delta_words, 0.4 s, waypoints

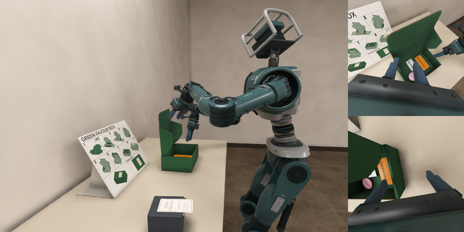R 85 383 1380, -27 95 -15, 20 21 96, 103. L -3 185 1122, -44 71 55, 84 12 52, 38. Base. Camera 1266, -1 16 99, 100 4 0

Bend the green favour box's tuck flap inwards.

R left 1 down 23 away 15 tipnear 4 tipright 1 open 6 L left 13 up 38 away 46 tipnear 7 cw 15 tipleft 6 open 9 B500500500
